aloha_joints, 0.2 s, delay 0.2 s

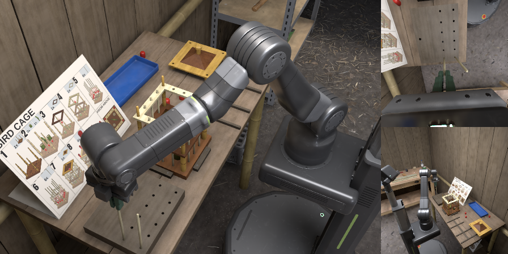R joints -61 47 55 0 77 -28, 416 518 186, 0 0 -100, -100 0 0, 6. Torso joints 466. Base. Camera 10 929 1081, 30 -60 -75, -89 -45 0
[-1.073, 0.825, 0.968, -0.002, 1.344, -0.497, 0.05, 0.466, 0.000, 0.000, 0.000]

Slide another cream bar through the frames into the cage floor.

[-1.064, 0.761, 0.889, -0.002, 1.487, -0.505, 0.00, 0.466, 0.000, 0.000, 0.000]
